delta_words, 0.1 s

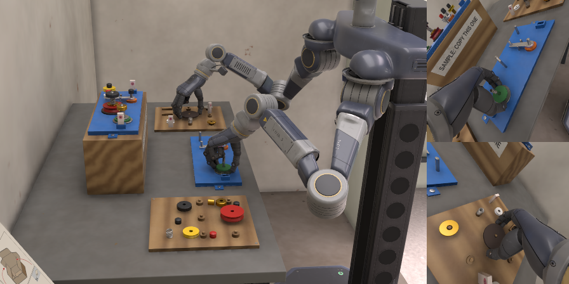R -76 676 1810, 0 100 0, -87 0 -50, 67, tips 15 5 125, 23 87 126, 6 85 126, -10 40 66, -21 39 60. L 42 673 1374, 0 100 0, 87 0 -50, 41, tips 14 -18 124, 24 -74 125, 6 -74 125, -10 -43 56, -22 -41 51. Base. Camera 693, 1 40 92, 100 -2 0

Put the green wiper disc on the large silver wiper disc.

R right 0 close 7t500503500i500496500m500495500r500500500l500500500 L up 5 near 1 tipaway 0 open 12t500508500i500492500m500491500r500501502l500500502 B500500500
